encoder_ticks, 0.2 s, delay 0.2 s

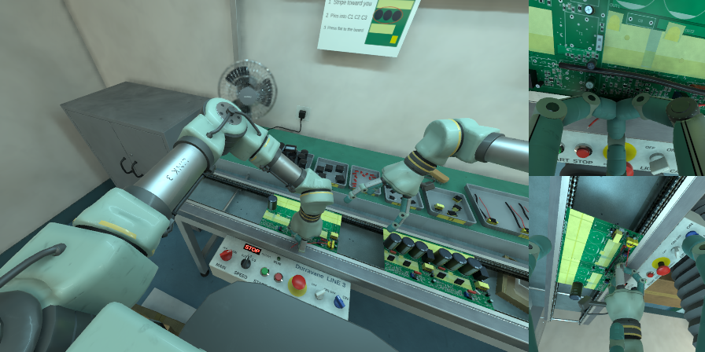R joints 101 28 -112 76 -77 82 21, 555 -82 239, -15 32 -93, -98 8 19, 135, tips 0 -76 147, 66 38 147, -65 38 147. L joints 96 10 -128 95 -103 63 14, 465 72 73, -2 0 -100, 64 -77 -1, 0, tips 0 6 134, 6 -4 134, -6 -4 134. Torso joints 365. Base. Head 22 42. Camera 103 73 679, 69 26 -68, 38 -93 3
3198,2366,770,2915,1169,2977,2284,135,0,-76,147,66,38,147,-65,38,147,3137,2159,586,3129,872,2770,2212,0,0,6,134,6,-4,134,-6,-4,134,365,0,0,2048,2299,2527

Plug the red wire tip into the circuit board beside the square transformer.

3123,2249,789,2683,1220,3120,1973,106,0,-64,147,51,29,147,-50,28,147,3148,2159,591,3136,877,2777,2211,0,0,-4,127,-7,4,123,8,5,123,365,0,0,2048,2298,2527
